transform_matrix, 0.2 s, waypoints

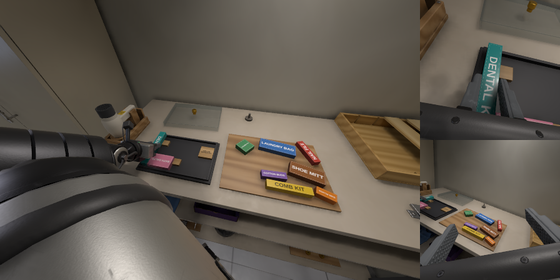R 282 -288 330, 60 80 -7, 74 -52 43, 110. L 250 512 45, 69 40 -60, 50 -87 0, 28. Base. Head 42 44. Camera 101 54 474, 54 48 -69, 67 -74 0
right matrix: -0.304 0.739 0.602 0.282 0.308 -0.521 0.796 -0.288 0.902 0.427 -0.069 0.330; gripper: 0.110
left matrix: 0.524 0.496 0.692 0.250 0.296 -0.868 0.399 0.512 0.799 -0.004 -0.602 0.045; gripper: 0.028
base: 0.000 0.000 0.000
head: 0.732 0.767

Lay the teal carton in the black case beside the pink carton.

right matrix: -0.303 0.739 0.602 0.283 0.308 -0.521 0.796 -0.287 0.902 0.427 -0.070 0.330
left matrix: 0.532 0.496 0.686 0.250 0.304 -0.868 0.393 0.512 0.790 0.000 -0.613 0.045; gripper: 0.026
head: 0.730 0.767
